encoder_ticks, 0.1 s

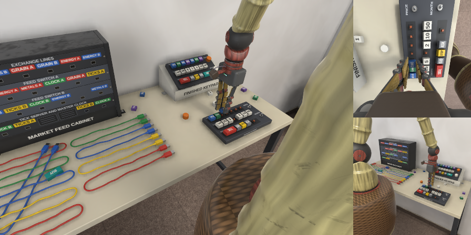R joints 13 15 41 96 1 27 62, 514 -113 70, -1 1 -100, -97 -24 0, 21. Torso joints 303. Base. Camera -57 274 570, 72 -24 -65, -29 -96 3
2200,2221,2517,3144,2055,2359,2757,21,303,0,0,2048

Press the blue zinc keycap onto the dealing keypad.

2199,2222,2518,3144,2055,2358,2757,15,303,0,0,2048
